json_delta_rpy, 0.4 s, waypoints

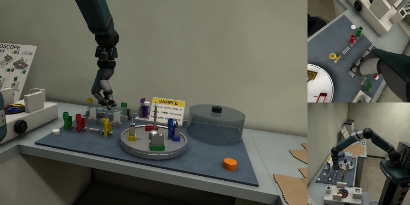R 579 -221 86, -20 -57 -80, 27 75 -60, 0, tips 36 53 116, 20 42 64, 4 44 116. Base. Camera -186 -270 313, 96 -12 -26, -10 -99 7

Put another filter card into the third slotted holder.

{"arm": {"position": {"x": -3.0, "y": -17.3, "z": -27.4}, "thumb": {"thumb_x": -0.1, "thumb_y": 0.1, "thumb_z": 0.0}, "index": {"index_x": 0.0, "index_y": -0.1, "index_z": 0.0}, "middle": {"middle_x": 0.6, "middle_y": 0.0, "middle_z": -0.2}}}
